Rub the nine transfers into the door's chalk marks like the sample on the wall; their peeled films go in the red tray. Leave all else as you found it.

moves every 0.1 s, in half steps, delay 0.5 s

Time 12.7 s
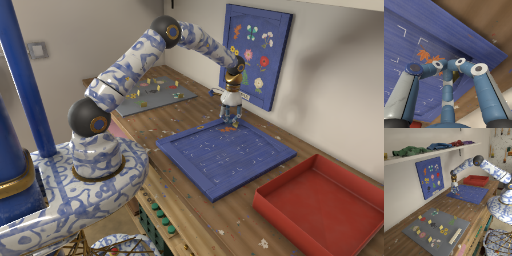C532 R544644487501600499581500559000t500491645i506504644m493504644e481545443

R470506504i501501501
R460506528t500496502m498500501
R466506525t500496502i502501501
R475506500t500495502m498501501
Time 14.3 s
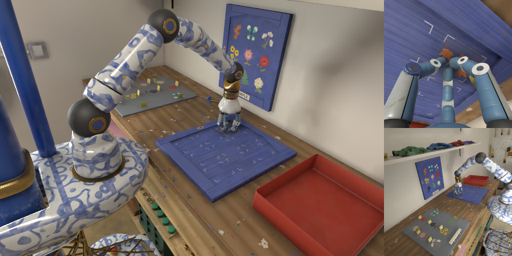C532 R539645478501600500581500559008t500488646i510506647m490506646e478539439

R517488473i499500500
R508490486t500501499m501500499
Rt500502498
Rt500502499
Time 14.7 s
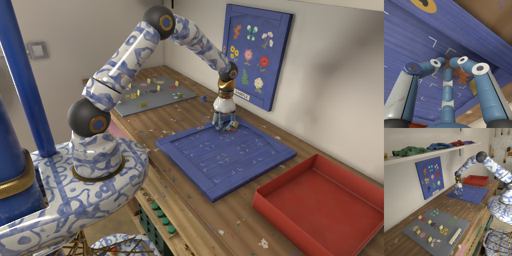C532 R538645475501600500581500559008t500488647i510506647m490506647e478537437

hold
Rt500501500
hold
R497500494
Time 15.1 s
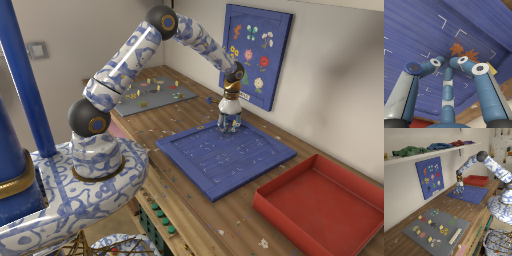C532 R541643471501600500581500559008t500487648i510506647m490506647e479537435

R495500493
hold
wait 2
R511486513t500495500i504502500m495502500
R526470532t500492500i507504500m492504500
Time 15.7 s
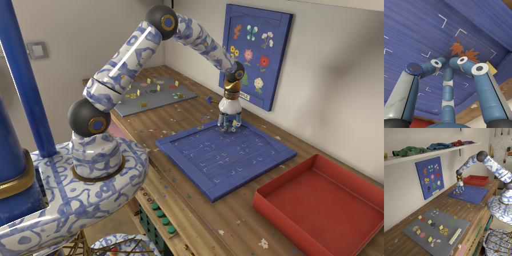C532 R540643471501600500581500559007t500488647i510506647m490506646e478536435

R535466544i507504500
R537474545
R539484546t500498500
R538494543
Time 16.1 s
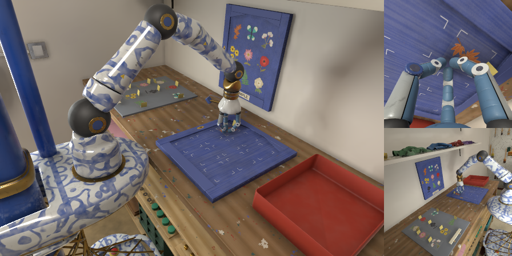C532 R541642472501600500581500559008t500488647i510506647m490506646e478537435

R524500527502500501500
hold
hold
hold
